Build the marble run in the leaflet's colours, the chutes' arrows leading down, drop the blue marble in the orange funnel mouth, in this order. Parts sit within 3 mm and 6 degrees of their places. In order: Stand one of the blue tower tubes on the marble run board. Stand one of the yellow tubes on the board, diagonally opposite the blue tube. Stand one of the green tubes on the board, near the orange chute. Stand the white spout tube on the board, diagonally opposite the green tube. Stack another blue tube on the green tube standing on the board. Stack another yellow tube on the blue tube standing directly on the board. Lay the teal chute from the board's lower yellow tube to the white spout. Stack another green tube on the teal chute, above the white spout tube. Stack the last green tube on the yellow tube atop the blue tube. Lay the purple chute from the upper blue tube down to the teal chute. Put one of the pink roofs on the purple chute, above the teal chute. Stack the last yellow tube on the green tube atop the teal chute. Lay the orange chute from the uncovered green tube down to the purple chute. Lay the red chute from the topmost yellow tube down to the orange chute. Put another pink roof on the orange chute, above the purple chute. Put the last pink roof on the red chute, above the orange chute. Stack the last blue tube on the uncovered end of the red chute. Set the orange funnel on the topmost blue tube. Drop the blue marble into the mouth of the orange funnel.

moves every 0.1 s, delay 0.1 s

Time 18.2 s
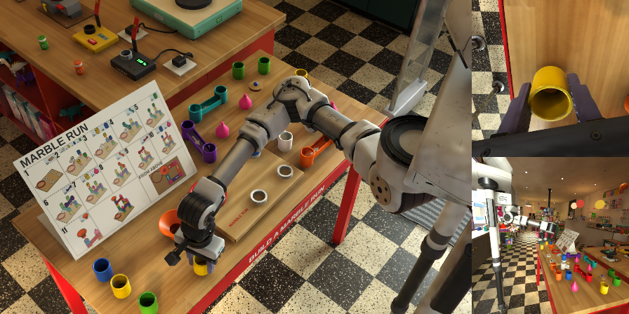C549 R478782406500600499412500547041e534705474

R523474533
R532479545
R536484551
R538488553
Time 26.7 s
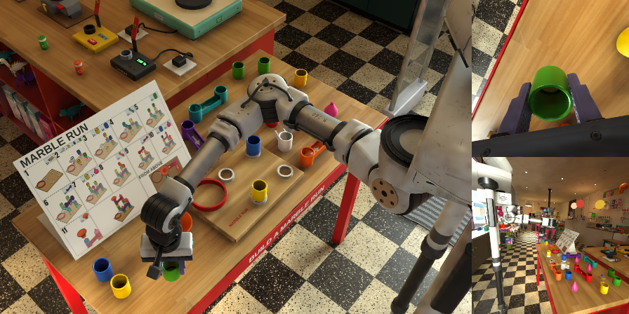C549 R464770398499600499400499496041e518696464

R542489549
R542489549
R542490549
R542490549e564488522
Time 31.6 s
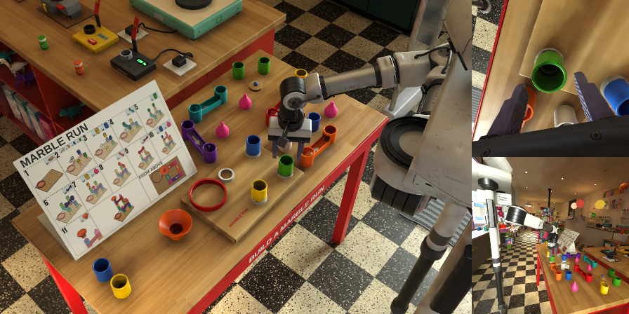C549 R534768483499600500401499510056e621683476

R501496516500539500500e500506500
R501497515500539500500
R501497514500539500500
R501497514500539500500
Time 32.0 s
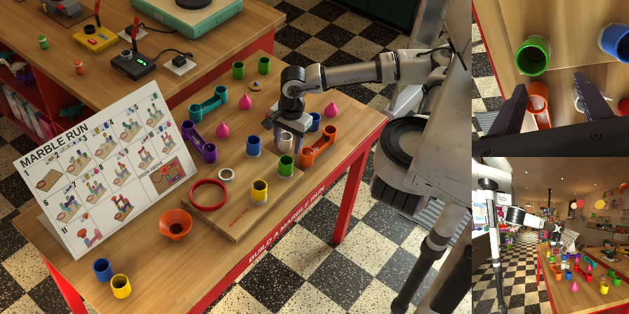C549 R535764490499600500424500565056e621684476

R501498513500539500500
R501498513500539500500
R501498513500539500500
R501498513500539500500
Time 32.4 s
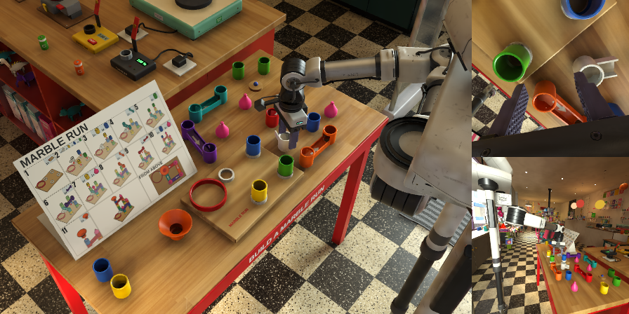C549 R535763496499600499471500596056e621684476

R501499513500538500500e499504501
R501500514500539500500e499506501
R501501514501539500500
R501502514501539500500
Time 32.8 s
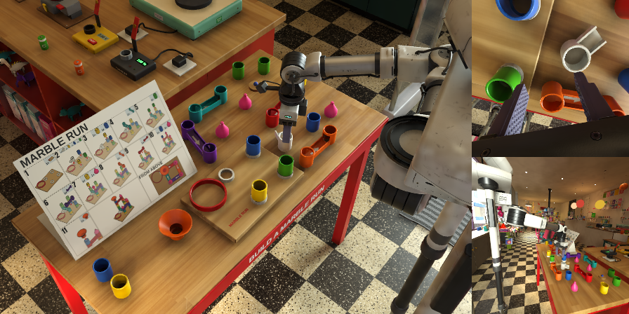C549 R536763501499600499527501596056e620685477

R501503514500539500500
R501506514500539500500
R501510513500539500500
R501513511500536500500
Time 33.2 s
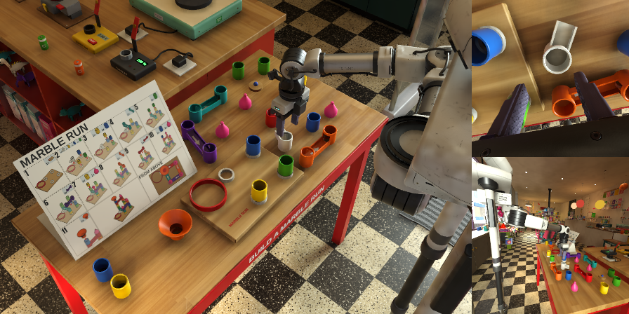C549 R536764506499600499569501572056e619686477

R501516507500529500500
R500514504500519500500
R500508502500509500500
hold
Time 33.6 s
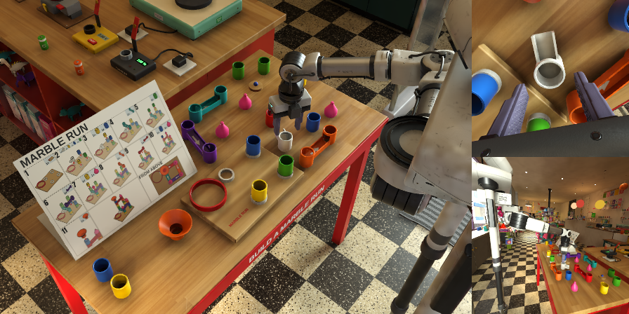C549 R536770510499600499594501533056e618690478

hold
R499511500501500500500
R499523500501501500500
R500529499
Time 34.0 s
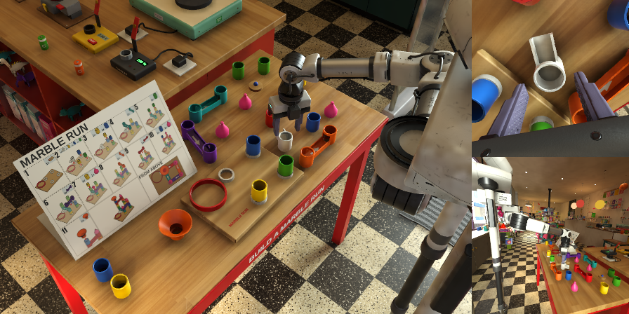C549 R536772511499600500596501528056e617691478

R500526500e497518500
R500520500
R500513500
R500506500
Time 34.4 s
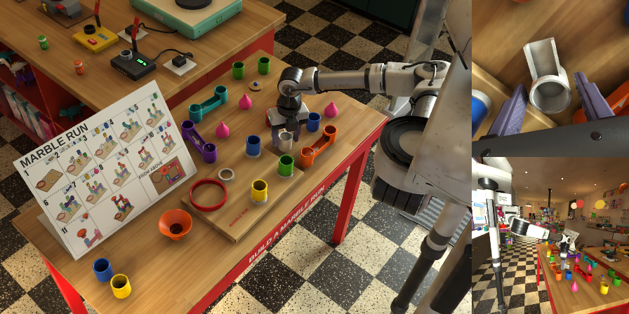C549 R536783510499600500596501527056e616697478

R500502500
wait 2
R500500500500500500460
R500500500500500500460
R500500500500500500460
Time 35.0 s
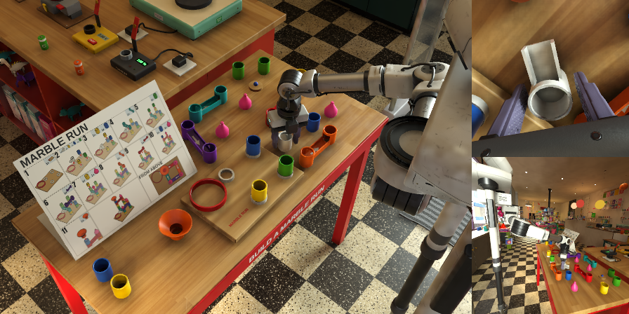C549 R536785511499600500596501527056e616698478

R500500500500500500460
R500500500500500500490
R500500500500500500490
R500493500500498499490
R499480499500493499500
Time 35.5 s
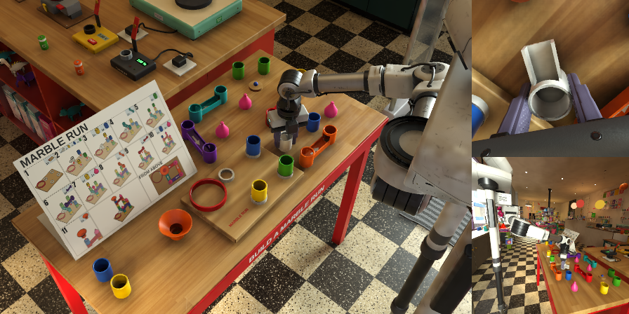C549 R536785511499600500596501527041e616698478

R496466497500485500500
R491457494499475500500
R485455489499467500500
R478460485499463500500
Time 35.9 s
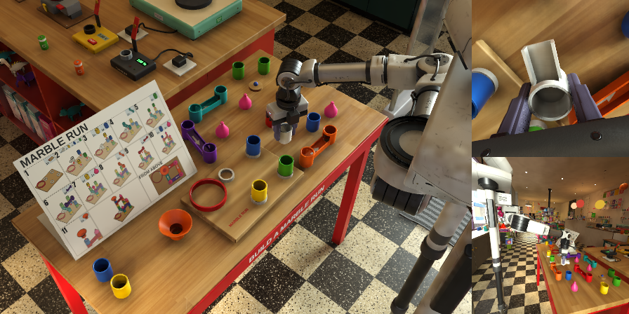C549 R534772509499600500588501547041e616691479

R474469481500462500500
R471477479500462500500
R470483478500462500500
R469488478499462500500
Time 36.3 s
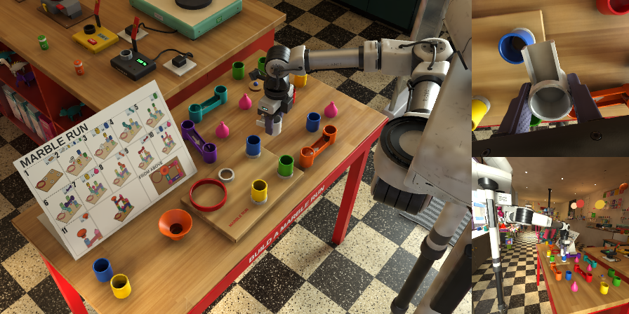C549 R525759502500600500551500586041e610683481

R468492478500463500500
R468495477500463500500
R467498476500462500500
R466502475499462500500e469507507
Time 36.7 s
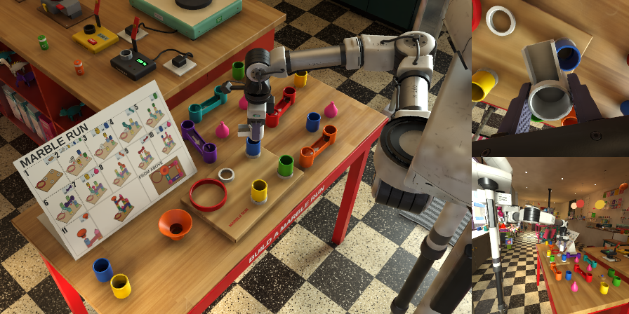C549 R512755493500600500499500600041e600681484

R466510475499463500500
R467519476500464501500
R472526481500468501500
R481530487500474500500
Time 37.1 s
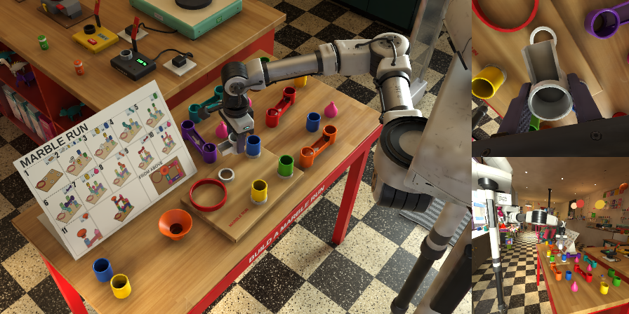C549 R498759482500600499448501585041e586685487

R490528493500482500500
R496523496500490500500
R499514499500495501500
R500507499
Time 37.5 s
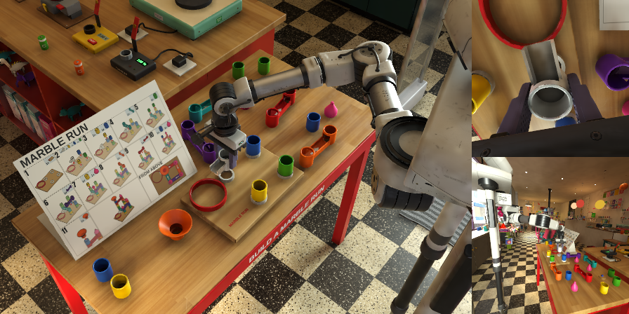C549 R492770479500600499426501567041e579690487

hold
hold
hold
R500505501
R500510501
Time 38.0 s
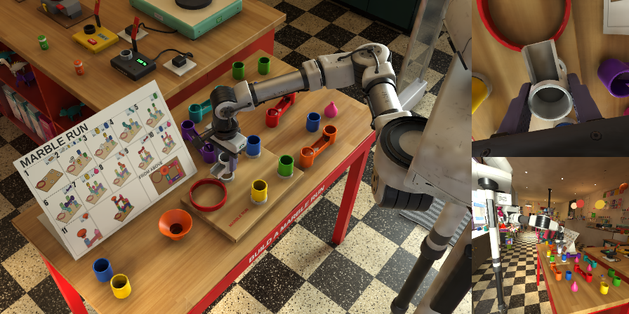C549 R492772478499600499425500566041e580691487

R500511500
R500509500
R500507500
R500505500
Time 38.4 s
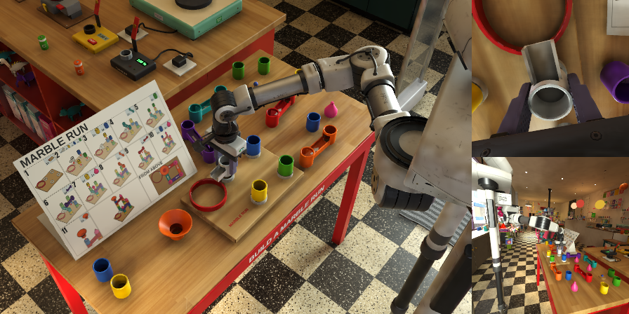C549 R492776478499600499425500566041e579693487

R500505500
R500505500
R500505500
R500503500
